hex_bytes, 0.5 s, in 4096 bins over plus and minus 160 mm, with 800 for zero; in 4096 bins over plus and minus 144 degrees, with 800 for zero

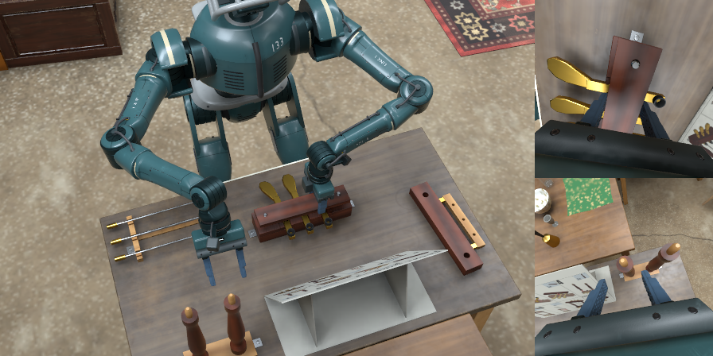R -121 1416 738, 15 87 -48, -96 1 -28, 60. L 105 1675 1107, -1 100 -1, 32 -1 -95, 55. Base. Camera 1750, -2 82 58, 100 2 0

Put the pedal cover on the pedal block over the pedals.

8008008008008008007468017FD88C800800800954800800800
